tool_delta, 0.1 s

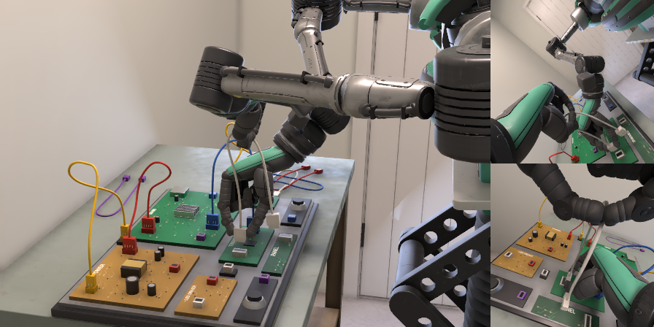R -5 447 1005, -12 93 -35, -96 -2 28, 7, tips 15 31 124, 16 61 125, 7 45 63, -10 41 57, -21 40 52. L 8 302 1002, -2 87 49, -28 46 -84, 0, tips 17 -40 107, 19 -52 109, 7 -45 63, -10 -43 56, -22 -42 51. Base. Camera 514, 0 32 95, 100 0 0

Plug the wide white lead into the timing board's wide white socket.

R505499508500500500493t501514496i502487495m500500499r499501499l500500500 L501508502t501491495i502509494m500500500r500500500l500500500 B500500500
